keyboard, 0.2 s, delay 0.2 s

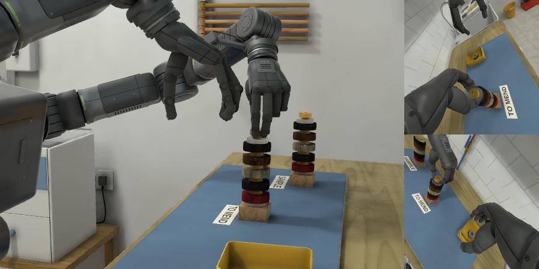R -4 113 827, 0 100 0, 99 0 14, 67, tips 15 5 124, 21 87 125, 4 88 125, -12 88 122, -27 90 109. L 110 175 1027, 0 100 0, -7 0 100, 21, tips 16 -29 124, 24 -65 125, 6 -64 125, -10 -42 56, -22 -42 51. Camera 1233, 0 18 98, 100 -1 0

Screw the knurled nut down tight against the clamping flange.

R> x1 L> s1 e1 x15 thumb -1 5 3 index 0 -3 1 middle 1 -2 1
